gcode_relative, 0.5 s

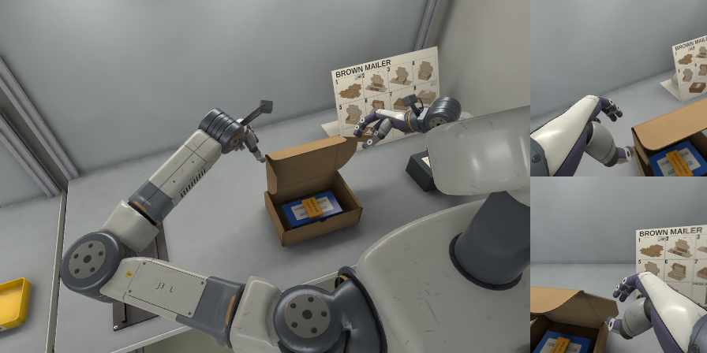R 564 -179 204, 10 67 -73, 99 -14 0, 36, tips 15 21 124, 24 72 125, 6 72 125, -10 40 66, -21 39 59. L 567 144 272, -1 -42 -91, -100 0 1, 56, tips 15 -11 124, 24 -83 125, 6 -82 125, -10 -41 66, -22 -39 59. Base. Camera -62 303 868, 65 -18 -74, -33 -94 -5

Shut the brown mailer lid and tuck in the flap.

T1 G91 G1 X4.7 Y16.2 Z-18.2 A0.1 B0.2 C0.0 S36.0
T2 G91 G1 X1.7 Y-85.4 Z11.1 A16.9 B5.1 C-0.7 S56.2
